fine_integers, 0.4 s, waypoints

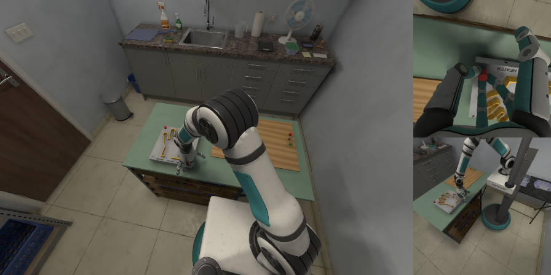R 392 388 887, 5 1 -100, 69 72 4, 11, tips 0 -14 146, 89 -29 145, 8 11 146, -7 9 146, -89 -29 145. Base. Head 12 54. Camera 13 204 1699, 57 11 -81, 20 -98 0
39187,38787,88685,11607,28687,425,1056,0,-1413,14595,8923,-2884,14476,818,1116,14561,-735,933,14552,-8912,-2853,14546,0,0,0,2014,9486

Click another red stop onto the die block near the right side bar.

39124,38752,88350,11606,28689,420,59,200,787,13195,8935,-2877,14468,-182,-985,13060,-331,228,14150,-8906,-2839,14554,0,0,0,2020,9488
